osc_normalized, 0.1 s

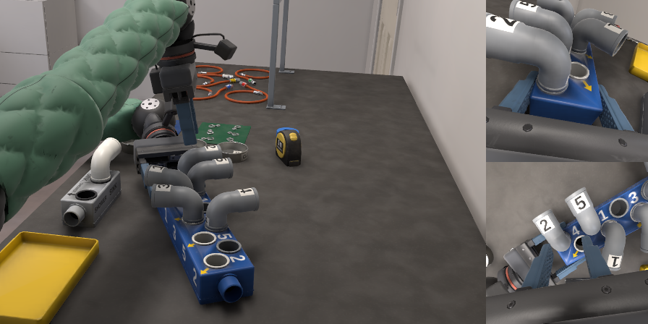R 802 -547 138, 12 -13 -98, -73 -68 0, 40. L 786 -529 34, -46 -84 -28, -88 48 0, 75. Camera 189 -1194 461, 70 60 -39, 66 -75 4

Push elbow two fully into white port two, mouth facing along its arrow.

[0.019, 0.022, -0.025, -0.001, 0.001, 0.134, 0.27, 0.000, -0.001, 0.000, 0.000, 0.000, 0.000, -0.17]
